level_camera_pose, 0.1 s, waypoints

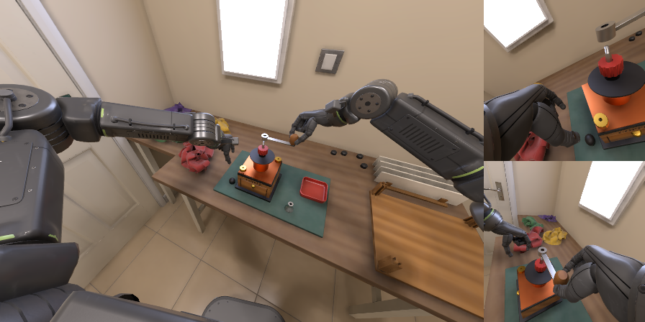R 161 298 397, -42 90 -12, -28 0 96, 10, tips 12 24 104, 12 56 105, 5 38 53, -9 35 47, -18 35 43. L -40 403 434, 18 98 -3, -17 1 -98, 30, tips 12 -10 105, 12 -69 105, 5 -37 62, -9 -34 55, -18 -33 50. Base. Camera 573, 0 70 71, 100 0 0
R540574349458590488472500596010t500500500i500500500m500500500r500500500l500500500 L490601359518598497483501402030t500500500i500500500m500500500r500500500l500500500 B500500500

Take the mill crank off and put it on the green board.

R545574342458590488472500596000t502521492i503478492m500499500r501499501l501499501 L503586359535594494483500402030i500500501r500500498l500500499
